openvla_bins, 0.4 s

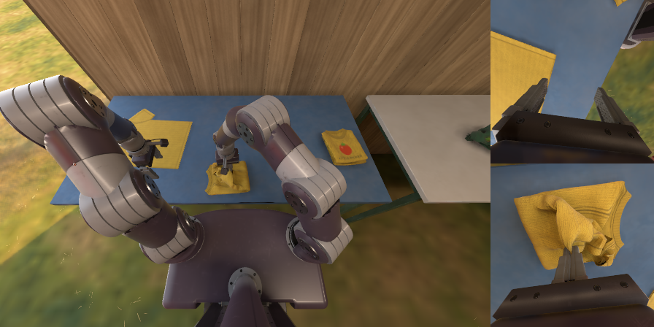R -76 21 779, 0 50 86, -99 12 -7, 4. L -379 11 698, 0 50 87, 10 86 -50, 90. Base. Head 0 60. Camera 750, 0 -50 -87

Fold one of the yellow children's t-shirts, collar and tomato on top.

126 128 123 128 122 117 0 128 128 128 128 128 128 243 128 128 128 128 128
